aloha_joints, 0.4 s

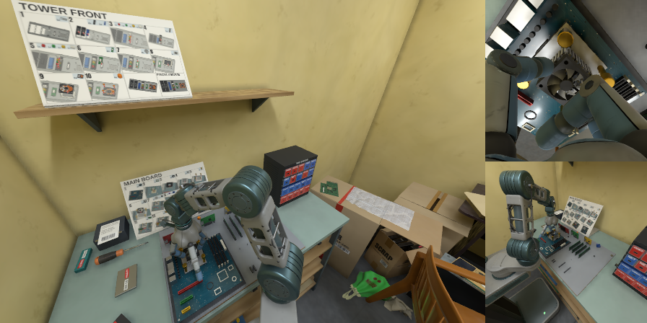R joints 40 -75 16 110 0 54 125, 481 99 90, 0 0 -100, 0 -100 0, 47, tips 0 -33 158, -24 0 98, 0 34 158, -126 0 136. Torso joints 590. Base. Camera 19 118 739, 76 -44 -48, -50 -87 0
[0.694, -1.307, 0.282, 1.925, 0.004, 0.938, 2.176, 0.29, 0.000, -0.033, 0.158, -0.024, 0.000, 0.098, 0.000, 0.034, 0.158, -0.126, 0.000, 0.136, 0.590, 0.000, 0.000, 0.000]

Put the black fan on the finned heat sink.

[0.692, -1.305, 0.300, 1.933, 0.004, 0.912, 2.176, 0.20, 0.000, -0.027, 0.156, -0.023, 0.000, 0.099, 0.000, 0.023, 0.154, -0.126, 0.000, 0.137, 0.590, 0.000, 0.000, 0.000]
